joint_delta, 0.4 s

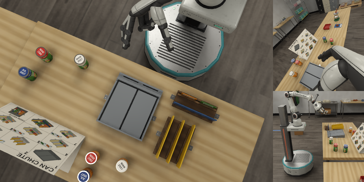R joints 25 -27 127 -4 39 63, 537 -149 417, 69 38 -62, 21 -92 -33, 136, tips 21 -16 175, 34 147 178, 9 149 178, -14 57 94, -30 55 85. Torso joints 569. Base. Camera 824 -67 1220, -15 -6 -99, -40 91 1

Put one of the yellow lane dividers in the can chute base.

R499500501500499502500t500500500i500502499m500500500r500500500l500500500 T456
